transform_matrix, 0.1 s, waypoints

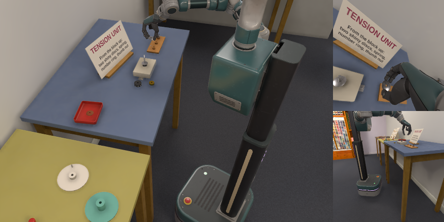R 598 -214 1001, 0 0 -100, 100 6 0, 25, tips 16 26 124, 24 65 125, 6 66 125, -9 41 59, -22 40 54. Base. Camera -176 835 1798, 37 -59 -72, -84 -55 1
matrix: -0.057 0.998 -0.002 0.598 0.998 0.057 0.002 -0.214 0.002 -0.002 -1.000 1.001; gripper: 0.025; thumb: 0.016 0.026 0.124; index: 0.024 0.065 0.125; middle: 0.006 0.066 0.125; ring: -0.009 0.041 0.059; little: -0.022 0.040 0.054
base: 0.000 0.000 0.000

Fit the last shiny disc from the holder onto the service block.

matrix: -0.058 0.998 -0.005 0.579 0.998 0.058 0.002 -0.161 0.003 -0.005 -1.000 1.012; gripper: 0.010; thumb: 0.016 0.031 0.123; index: 0.024 0.063 0.125; middle: 0.006 0.063 0.124; ring: -0.010 0.041 0.059; little: -0.021 0.040 0.054
base: 0.000 0.000 0.001
